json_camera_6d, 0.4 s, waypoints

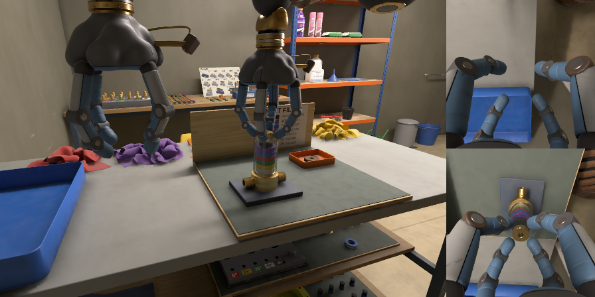R 102 -42 605, 1 95 33, -38 31 -87, 38, tips 0 -29 179, 28 0 179, 0 29 179, -28 0 179. L -152 -16 416, 1 95 33, 88 15 -46, 70, tips 0 45 179, 45 0 179, 0 -45 178, -44 0 179. Camera 331, -2 -95 -33
{"right": {"position": [0.102, -0.042, 0.605], "rotation": [0.923, 0.114, -0.368, -0.385, 0.305, -0.871], "gripper": 0.038, "thumb": [0.000, -0.029, 0.179], "index": [0.028, 0.000, 0.179], "middle": [0.000, 0.029, 0.179], "ring": [-0.028, 0.000, 0.179]}, "left": {"position": [-0.152, -0.016, 0.416], "rotation": [0.479, -0.291, 0.828, 0.878, 0.146, -0.456], "gripper": 0.070, "thumb": [0.000, 0.045, 0.179], "index": [0.045, 0.000, 0.179], "middle": [0.000, -0.045, 0.178], "ring": [-0.044, 0.000, 0.179]}}

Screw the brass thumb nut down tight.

{"right": {"position": [0.102, -0.042, 0.605], "rotation": [0.933, -0.130, 0.335, 0.359, 0.300, -0.884], "gripper": 0.038, "thumb": [0.000, -0.029, 0.179], "index": [0.028, 0.000, 0.179], "middle": [0.001, 0.029, 0.178], "ring": [-0.028, 0.000, 0.179]}, "left": {"position": [-0.152, -0.016, 0.417], "rotation": [0.479, -0.290, 0.828, 0.878, 0.147, -0.456], "gripper": 0.070, "thumb": [0.000, 0.044, 0.179], "index": [0.044, 0.000, 0.179], "middle": [0.000, -0.045, 0.178], "ring": [-0.044, 0.000, 0.179]}}
